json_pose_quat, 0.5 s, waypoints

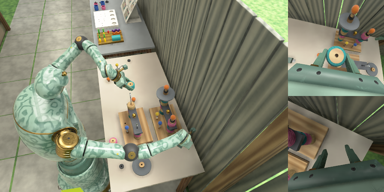R 689 -408 147, 31 14 -94, 41 -91 0, 56. L 535 36 339, 62 -18 -76, -28 -96 0, 54. Base. Camera 220 -763 1309, 29 55 -79, 89 -46 0
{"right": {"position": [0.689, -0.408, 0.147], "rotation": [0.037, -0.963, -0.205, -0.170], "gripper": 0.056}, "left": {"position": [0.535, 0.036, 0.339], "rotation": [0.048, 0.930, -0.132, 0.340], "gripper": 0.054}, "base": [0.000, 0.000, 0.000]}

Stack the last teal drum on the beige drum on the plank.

{"right": {"position": [0.689, -0.409, 0.147]}, "left": {"position": [0.513, 0.000, 0.357], "rotation": [0.049, 0.930, -0.132, 0.340], "gripper": 0.042}}
